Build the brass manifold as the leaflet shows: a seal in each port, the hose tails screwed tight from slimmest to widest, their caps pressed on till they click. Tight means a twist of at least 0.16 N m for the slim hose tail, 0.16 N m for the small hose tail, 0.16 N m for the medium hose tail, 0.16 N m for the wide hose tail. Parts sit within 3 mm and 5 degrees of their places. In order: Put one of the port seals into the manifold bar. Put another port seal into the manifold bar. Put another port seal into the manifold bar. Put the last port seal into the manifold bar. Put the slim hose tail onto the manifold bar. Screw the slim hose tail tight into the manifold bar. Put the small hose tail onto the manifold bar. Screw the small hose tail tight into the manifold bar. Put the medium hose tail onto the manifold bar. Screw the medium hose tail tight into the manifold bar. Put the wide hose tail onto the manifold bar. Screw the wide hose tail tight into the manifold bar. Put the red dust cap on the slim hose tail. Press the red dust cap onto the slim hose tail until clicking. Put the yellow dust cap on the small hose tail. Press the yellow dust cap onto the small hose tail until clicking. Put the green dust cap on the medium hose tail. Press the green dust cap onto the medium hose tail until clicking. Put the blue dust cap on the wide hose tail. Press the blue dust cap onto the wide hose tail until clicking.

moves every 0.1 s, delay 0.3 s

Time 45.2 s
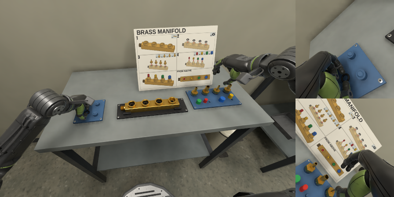C548 R580580353508594533462472588044t515517624i524576625m506577625r490541566l479539560e629570260 L431613332500600500510500401008t517471606i518439607m506457569r490460562l478460556e387598256 E493547

L505470500500508500500t501498499i501504499
L516472501500510500500
L527477502500513500500t500498499
L538484503500516500500
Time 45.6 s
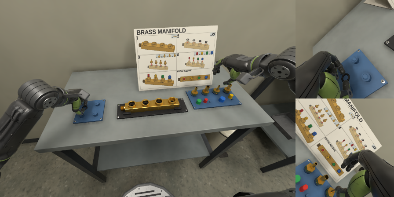C548 R580580353508594533462472588044t515517624i524576625m506577625r490541566l479539560e629570260 L432603332500600500501500400007t518470607i518439608m506456568r490459561l479460555e387594260 E493547

L545490504500517499500
L550495504500517499500
L551497504500517500500
L552498504500518500500
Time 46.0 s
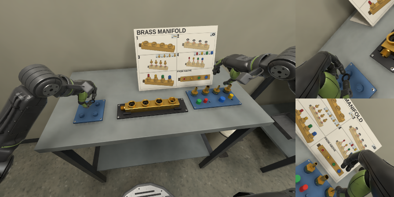C548 R580580353508594533462472588044t515517624i524576625m506577625r490541566l479539560e629570260 L447596334500600500479500402006t518469607i518440608m506456568r490459561l479460555e394592272 E493547

L552499505500518499500
L552499505501518499500
L551499504501518499500
L551499504500518499500
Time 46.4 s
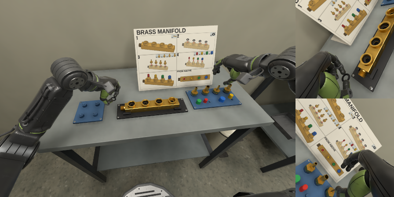C548 R580580353508594533462472588044t515517624i524576625m506577625r490541566l479539560e629570260 L470595336500600499454499411006t518469607i518440608m506456568r490459561l479460555e407592283 E493547

L552499504500518499500
L552499504501518499500e530486519
L551500504501518499500e526481518
L550500504501517499500
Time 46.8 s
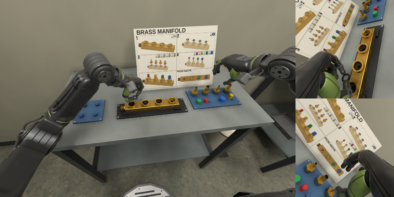C548 R580580353508594533462472588044t515517624i524576625m506577625r490541566l479539560e629570260 L493595338500600499432499427006t518469607i518440608m506456568r490459561l479460555e421590292 E493547

L550500504500517499500
L546501504500516499500
L539502504501514500500e530486508
L527503502501511500500e517484507
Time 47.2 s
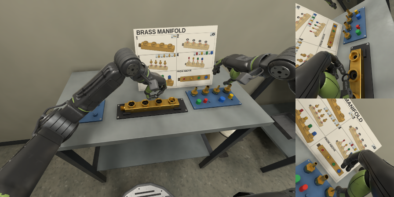C548 R580580353508594533462472588044t515517624i524576625m506577625r490541566l479539560e628570260 L515596340500600499415500448006t518469607i518440608m506456568r490459561l479460555e435583299 E493547

L516502501501507499500e507485506
L506501500e502492503
hold
L499499499500500499500
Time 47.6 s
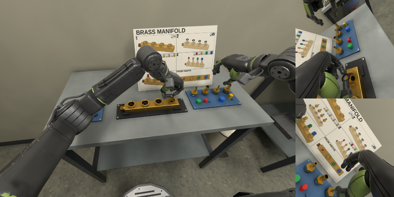C548 R580580353508594533462472588044t515517624i524576625m506577625r490541566l479539560e628570260 L528597341500600500407499463006t518469607i518440608m506456568r490459561l479460555e443577302 E493547

hold
L499500499
L499506500e498498501
L499512500e495496501
